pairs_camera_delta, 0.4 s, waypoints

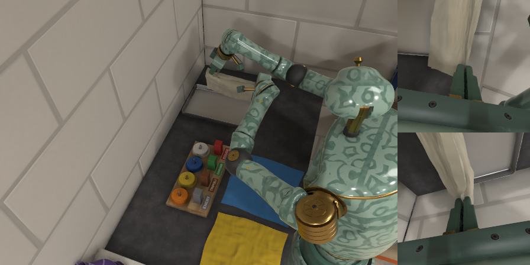R 59 -266 1550, -35 42 84, -42 73 -54, 2. L 243 -196 1483, 0 -24 97, 22 -95 -24, 2. Base. Camera 1987, -5 -64 -77

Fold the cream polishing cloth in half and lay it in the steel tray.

R: position x=-34 y=-18 z=+22 rotation rx=+0.7 ry=-5.1 rz=-1.1 grip=-2 | L: position x=-26 y=-27 z=+30 rotation rx=+5.4 ry=+1.0 rz=-4.5 grip=-2 | base forward=+0 left=+0 turn_left=+0.0
